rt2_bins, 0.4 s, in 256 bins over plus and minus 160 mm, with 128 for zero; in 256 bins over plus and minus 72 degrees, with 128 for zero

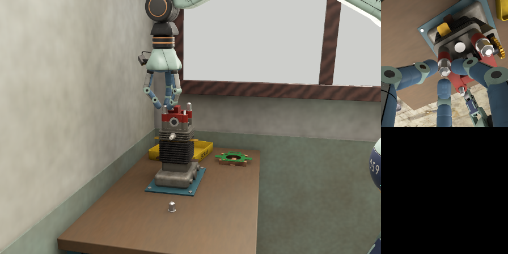R 615 -148 237, -1 -1 -100, -94 -34 1, 19, tips 0 -18 146, 15 9 147, -16 9 147. Base. Camera 520 792 411, 2 -97 -25, -100 -3 1

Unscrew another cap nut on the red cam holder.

0 128 128 125 128 128 128 223 128 129 128 126 128 128 130 127 128 128 128 128
